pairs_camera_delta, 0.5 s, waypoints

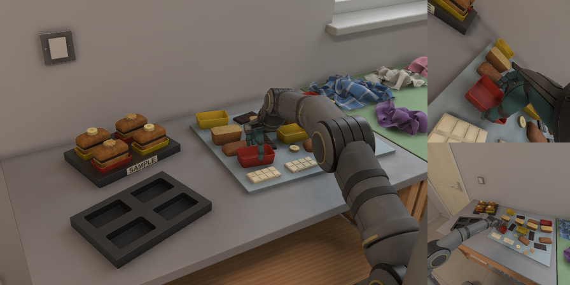R 113 17 1231, -1 86 51, -28 -49 83, 65, tips 13 1 105, 18 78 105, 4 78 105. Base. Camera 693, 1 -86 -51

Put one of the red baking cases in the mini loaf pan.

position x=+0 y=+6 z=+3 grip=-14 thumb thumb_x=+0 thumb_y=+6 thumb_z=+0 index index_x=+0 index_y=-8 index_z=+0 middle middle_x=+0 middle_y=-8 middle_z=+0
